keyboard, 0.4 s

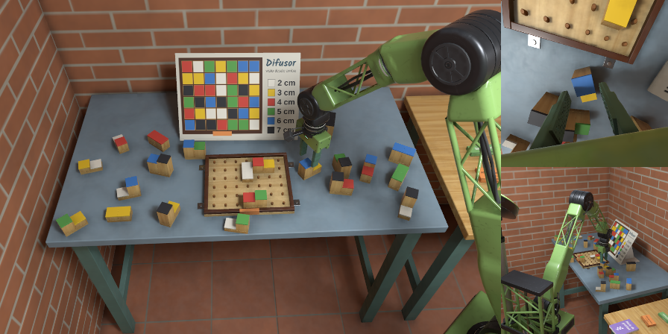R 192 999 919, 0 100 0, -54 0 84, 49. Base. Camera 1074, 0 75 66, 100 -1 0

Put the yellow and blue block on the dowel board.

> a1 f34
